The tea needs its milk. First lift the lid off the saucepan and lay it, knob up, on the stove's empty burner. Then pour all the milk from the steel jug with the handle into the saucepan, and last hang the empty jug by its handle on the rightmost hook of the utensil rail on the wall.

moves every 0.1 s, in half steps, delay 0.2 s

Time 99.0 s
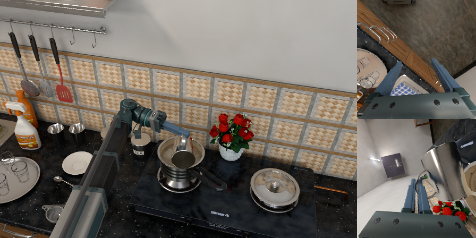C538 R511697479590511458501596528005e451689480 L257752438499600500418500442080e272689418

R502484520485500503500
R500492506494500500500
R500494497
hold
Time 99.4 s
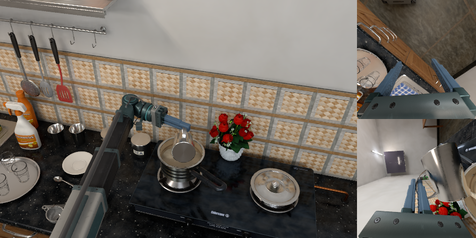C538 R512695484590508457499599517005e452689486 L257752438499600500418500442080e272689418

hold
hold
hold
hold
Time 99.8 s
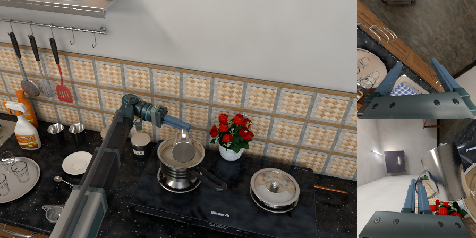C538 R512694484590508457499599517005e452689486 L257752438499600500418500442080e272689418

hold
hold
R502488510490502502500
R503484521482502503500
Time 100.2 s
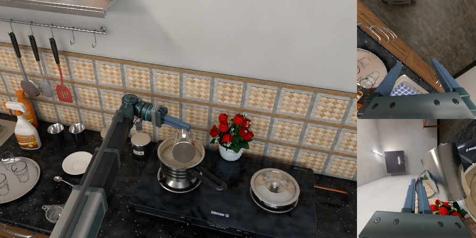C538 R512694484590508457499599517005e452689486 L257752438499600500418500442080e272689418

R501486517
hold
hold
hold
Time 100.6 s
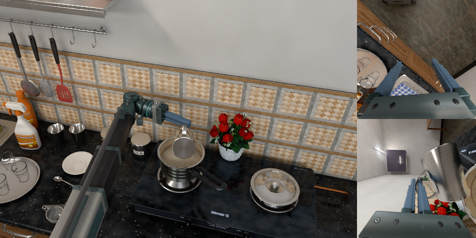C538 R512693487589505455499600509005e452689490 L257752438499600500418500442080e272689418

R497496495505496497500
R494498492514494493500
R488498492523490491500
R484500494530486489500
